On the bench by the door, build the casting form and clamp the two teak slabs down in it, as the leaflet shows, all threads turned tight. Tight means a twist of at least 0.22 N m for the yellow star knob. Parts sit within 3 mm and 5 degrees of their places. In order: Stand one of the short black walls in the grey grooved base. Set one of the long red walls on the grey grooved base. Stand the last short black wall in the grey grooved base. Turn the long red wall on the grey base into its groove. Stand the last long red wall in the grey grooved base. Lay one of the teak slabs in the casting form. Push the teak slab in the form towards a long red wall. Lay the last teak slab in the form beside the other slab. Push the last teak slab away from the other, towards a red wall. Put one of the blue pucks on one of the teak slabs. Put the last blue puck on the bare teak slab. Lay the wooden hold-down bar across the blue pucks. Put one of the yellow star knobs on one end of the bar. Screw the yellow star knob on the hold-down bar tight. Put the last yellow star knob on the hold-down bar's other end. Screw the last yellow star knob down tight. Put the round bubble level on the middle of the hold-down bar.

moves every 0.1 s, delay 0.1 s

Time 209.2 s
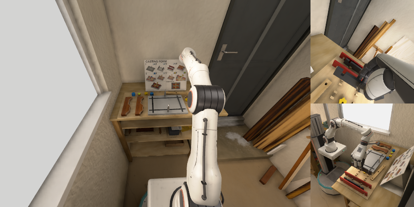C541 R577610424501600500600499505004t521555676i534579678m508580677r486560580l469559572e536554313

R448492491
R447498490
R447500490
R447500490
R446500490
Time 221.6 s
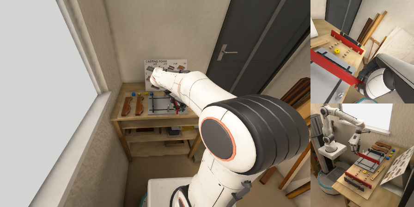C541 R536623377500600507600499505004t521554676i534579678m509579677r486560580l469560572e530533269

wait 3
R501499500
hold
hold
R501499499
hold
hold
R501505499501499499500
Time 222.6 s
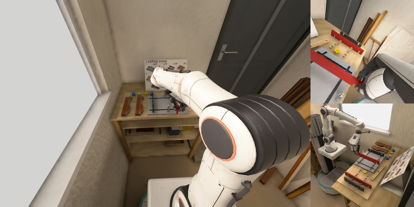C541 R536623377500600507600500505004t521554676i534579678m509579677r486560580l469560572e530533269

R501511499501499498500
R500514500501499498500
R500513500
R500510499
R500507499
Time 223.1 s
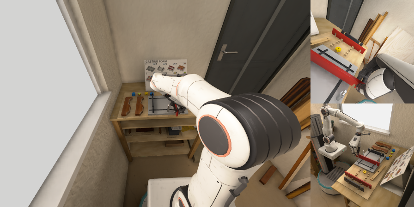C541 R536630377502600507600497507004t521554676i534579678m509579677r486560580l469560572e530533270

R500504499
hold
hold
R501500499500500500500t502516495i498492497m499493497
R501499499t499500500i500499500m500499500
Rt500499500i500501500m500501500
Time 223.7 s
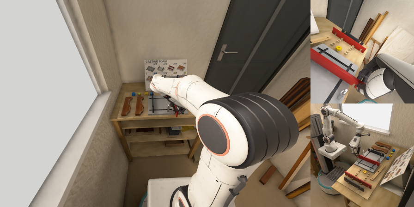C541 R536631377502600508600497507004t521553676i533579678m509579678r486560580l469560572e529533271

Rt500499500i500502500m500502500
R500499499t500499500i500502500m500502500
R500497499t500498500i500503500m500503500
R501489500t500494500i500505500m500506500r500500504l501497503
R503481501t500498500i500502500m500502500r500499505l500498504
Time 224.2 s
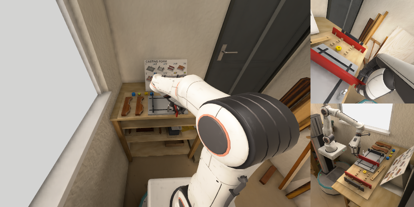C541 R536630377502600508600497507011t521550677i534583678m509582678r486560580l469560573e530533270

R512473507t500495500i500505500m500506500r500496507l501497508
R523471515499500500500m500504500r500498508l500499505
R536481523
R543493528499500500500r500501505l500500502
R546499530499501500500r500500503l501500502
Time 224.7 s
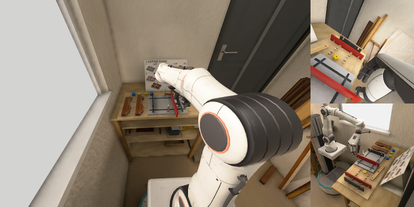C541 R548618384502600506600498507023t521544677i534589678m509589678r486557590l469557580e531534275

R547500531499501500500r500500503l501500502
R546501530l501500502
R547500530500500499500
R546499530500500499500l500499502
R546500530500500500500
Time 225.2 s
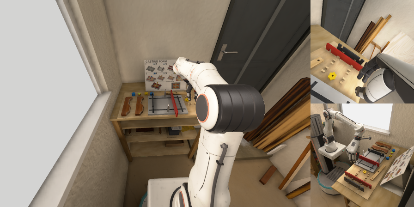C541 R573618401501600503600499506023t521544677i534589678m509589678r486557594l470556583e536540291

R546500530500500500500
R547500530500500499500
R547500530500500499500
R546501530500501499500
R543506528
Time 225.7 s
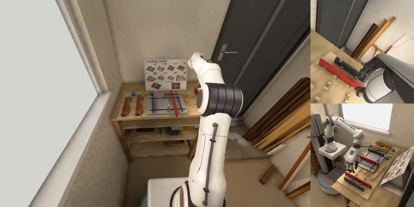C541 R600618419500600499600500505023t521544677i534589678m509589678r486557594l469555584e546553311

R537512525500500499500
R524516515
R511517507
R502510502
hold
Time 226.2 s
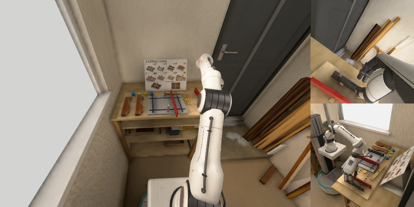C541 R611626426500600499600500506023t521544677i534589678m509589678r486557594l469555584e551563320

R499499499501500500500
hold
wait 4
R499499499
hold
hold
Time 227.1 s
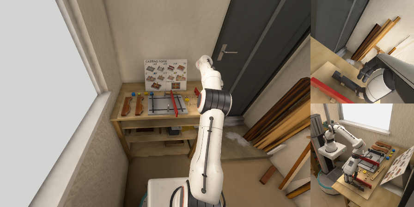C541 R611626427500600499600500505023t521544677i534589678m509589678r486557594l469555584e551562320

hold
R500504498
R500509498
R500513498
R500515499
R500514499
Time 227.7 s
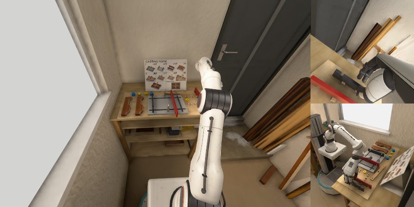C541 R611630426500600499600500505023t521544677i534589678m509589678r486557594l469555584e551562319

R500511499t500503500i500496500m500497500
R499505499t500505500i500494500m500495500
R499502499t500505500i500494500m500495500
Rt500505500i500494500m500495500
Rt500505500i500494500m500495500
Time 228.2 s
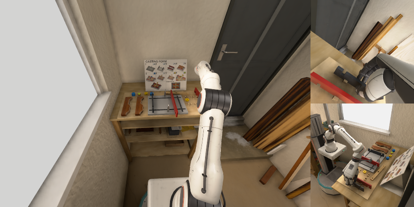C541 R611635426500600499600500505013t521549677i534583678m509584678r486557594l469555584e551562320

Rt500505500i500493500m500495500
Rt500500499i500498499m500495500
Rt500502500i499496499m500499500
Rt501514496i498492497m500495497r500500498l501500498
Rt503527491i497487495m499491495r500500496l501501496
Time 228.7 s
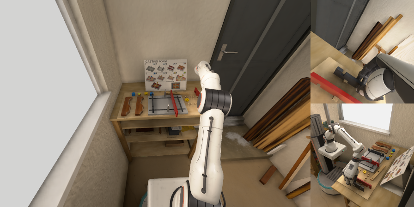C541 R611635426500600499600500505007t521550677i534579679m509579678r486557594l469555584e551562320

Rt504534486i496482493m499486493r500500496
Rr500500496l501501496
Rm499486493r500500496l501501497
R500497499i496481493r500500496l501501497
R500490499r499501496l500501497
